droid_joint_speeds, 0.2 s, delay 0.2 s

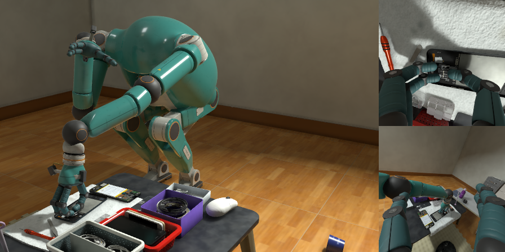R joints 85 6 -11 142 24 -90 76, 537 72 410, 61 78 -12, 77 -55 34, 126, tips 0 -75 146, 12 74 147, -12 74 147. L joints 116 35 -59 21 -112 66 -160, 826 244 12, 21 4 -98, -97 -13 -22, 15, tips 0 19 129, 12 -17 131, -12 -10 132. Torso joints 5. Camera 1520 1090 610, -80 -52 -30, -54 84 1

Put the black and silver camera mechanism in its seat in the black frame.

[0.00, 0.00, 0.00, 0.00, 0.00, 0.00, 0.00, 0.00, 0.000, 0.000, 0.000, 0.000, 0.000, 0.000, 0.000, 0.000, 0.000, 0.00, 0.00, 0.00, 0.01, 0.00, 0.00, 0.00, 0.82, 0.000, 0.013, -0.001, 0.000, -0.018, 0.000, 0.000, -0.018, 0.000, 0.000]
